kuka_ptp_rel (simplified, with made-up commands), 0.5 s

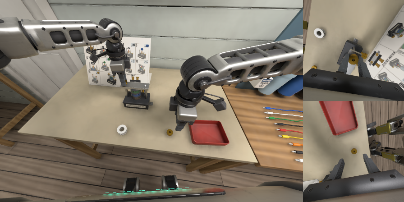R joints 99 40 -103 132 -90 80 11, 303 -115 133, 0 0 -100, -99 16 0, 58. L joints 99 25 -102 80 -80 83 -34, 512 112 159, 0 0 -100, 100 5 0, 27. Torso joints 427. Base. Head -3 50. Camera 117 -4 475, 64 -3 -77, -5 -100 0

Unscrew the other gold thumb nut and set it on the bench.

L: PTP_REL {A1 2.38, A2 -0.61, A3 -3.78, A4 -0.27, A5 2.79, A6 -2.17, A7 63.74}
L: GRIP(0.0)
